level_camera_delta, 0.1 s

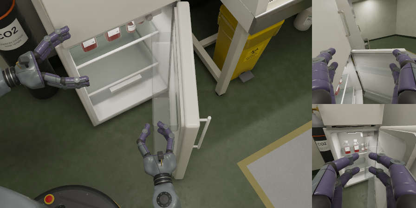R -13 1082 411, -15 15 98, 99 0 15, 25, tips 22 -22 176, 22 22 176, -22 22 176, -22 -22 176. L -263 852 570, 91 7 41, 39 22 -89, 151, tips 22 88 176, 22 -88 176, -22 -88 176, -22 88 176. Camera 1839, -1 90 43, 100 1 0

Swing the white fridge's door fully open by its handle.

R516501518499507500501t500500500i500501500m500500500r500500500 L500500500
